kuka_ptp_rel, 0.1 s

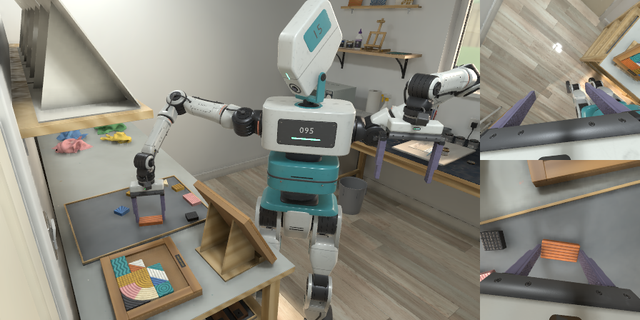R joints 58 110 -95 101 -86 54 -33, 212 -604 29, 0 0 -100, 39 -92 0, 94. L joints -11 130 37 114 -46 91 -138, 340 281 382, 0 0 -100, 0 -100 0, 128. Torso joints 397. Base. Camera 1253 -22 804, -90 -17 -41, -19 98 1

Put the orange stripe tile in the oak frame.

R: PTP_REL {A1 0.10, A2 0.80, A3 1.82, A4 0.77, A5 0.21, A6 1.88, A7 0.66}
R: GRIP(84.0)
L: PTP_REL {A1 -0.07, A2 0.08, A3 0.03, A4 -0.06, A5 0.03, A6 -0.02, A7 -0.01}
